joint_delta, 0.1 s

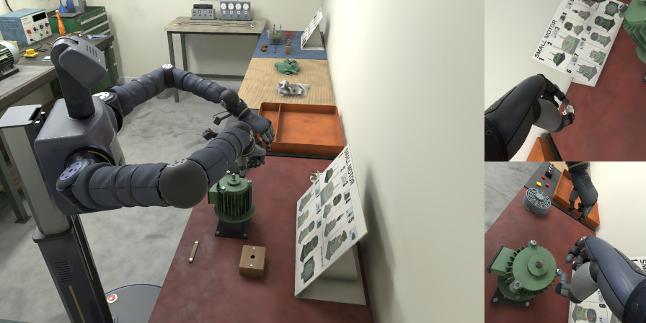R joints 118 42 -113 109 105 -43 6, 506 -73 210, -1 0 -100, 53 85 0, 10, tips 17 29 106, 17 65 108, 7 44 74, -10 40 66, -22 39 60. L joints 96 50 -99 101 78 -32 -1, 622 131 176, 36 -6 -93, -53 81 -26, 7, tips 15 -31 124, 16 -63 125, 6 -43 74, -10 -41 66, -21 -39 59. Torso joints 692. Base. Camera 299 -1021 873, 17 83 -54, 98 -21 -1

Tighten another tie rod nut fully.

R416492570422609443242500t500500500i501501500m500500499r500500500l501500500 L500500500499501500499499t499500500i500500500m500500499r500500499l500500500 B500500500
